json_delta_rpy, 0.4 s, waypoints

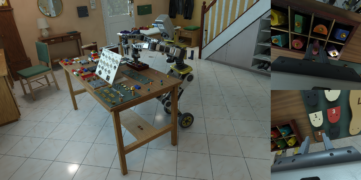R 421 -400 921, -1 0 -100, 19 -98 0, 42. L 398 -144 862, 0 0 -100, -19 98 0, 22. Base. Camera 1158 1874 1609, -30 -84 -45, -92 37 -8

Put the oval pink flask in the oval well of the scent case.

{"left": {"position": {"x": -0.1, "y": 0.0, "z": -5.1}, "grip": 0.00}, "base": {"forward": -0.1, "left": 0.0, "turn_left": 0.0}}
